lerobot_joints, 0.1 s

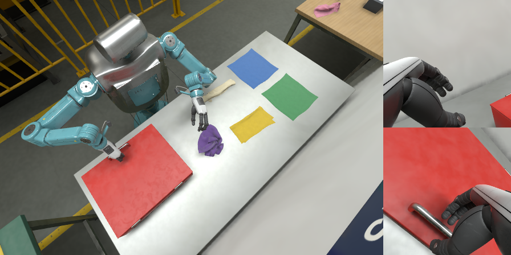R joints 79 82 -54 135 84 -90 49, 382 -320 134, -34 -1 -94, 94 4 -34, 40, tips 15 20 124, 21 75 125, 4 74 126. L joints 59 24 -30 126 27 -80 57, 571 67 243, 39 -52 -76, -89 0 -46, 44, tips 15 -18 125, 21 -76 125, 4 -76 126. Torso joints 209. Base. Camera 843 -138 1039, -33 21 -92, 62 79 -4
{"right_j1.pos": 79.1, "right_j2.pos": 82.2, "right_j3.pos": -53.9, "right_j4.pos": 135.3, "right_j5.pos": 84.0, "right_j6.pos": -90.0, "right_j7.pos": 48.9, "right_grip.pos": 41, "right_thumb_x.pos": 15.2, "right_thumb_y.pos": 19.9, "right_thumb_z.pos": 124.0, "right_index_x.pos": 20.9, "right_index_y.pos": 74.7, "right_index_z.pos": 125.1, "right_middle_x.pos": 3.9, "right_middle_y.pos": 74.3, "right_middle_z.pos": 125.8, "left_j1.pos": 59.3, "left_j2.pos": 24.0, "left_j3.pos": -30.4, "left_j4.pos": 126.0, "left_j5.pos": 27.2, "left_j6.pos": -79.9, "left_j7.pos": 57.4, "left_grip.pos": 45, "left_thumb_x.pos": 14.9, "left_thumb_y.pos": -17.5, "left_thumb_z.pos": 124.8, "left_index_x.pos": 21.5, "left_index_y.pos": -75.8, "left_index_z.pos": 125.5, "left_middle_x.pos": 3.8, "left_middle_y.pos": -76.4, "left_middle_z.pos": 125.5, "t1.pos": 208.8, "forward.pos": 0.0, "left.pos": 0.0, "turn_left.pos": 0.0}

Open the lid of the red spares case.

{"right_j1.pos": 79.1, "right_j2.pos": 82.2, "right_j3.pos": -53.9, "right_j4.pos": 135.3, "right_j5.pos": 84.0, "right_j6.pos": -90.0, "right_j7.pos": 48.9, "right_grip.pos": 33, "right_thumb_x.pos": 15.2, "right_thumb_y.pos": 23.9, "right_thumb_z.pos": 124.0, "right_index_x.pos": 21.0, "right_index_y.pos": 70.6, "right_index_z.pos": 125.1, "right_middle_x.pos": 3.9, "right_middle_y.pos": 68.3, "right_middle_z.pos": 124.8, "left_j1.pos": 59.3, "left_j2.pos": 24.0, "left_j3.pos": -30.4, "left_j4.pos": 126.0, "left_j5.pos": 27.2, "left_j6.pos": -79.8, "left_j7.pos": 57.4, "left_grip.pos": 46, "left_thumb_x.pos": 15.1, "left_thumb_y.pos": -17.2, "left_thumb_z.pos": 124.8, "left_index_x.pos": 21.4, "left_index_y.pos": -75.8, "left_index_z.pos": 125.4, "left_middle_x.pos": 3.8, "left_middle_y.pos": -76.5, "left_middle_z.pos": 125.5, "t1.pos": 208.8, "forward.pos": 0.0, "left.pos": 0.0, "turn_left.pos": 0.0}
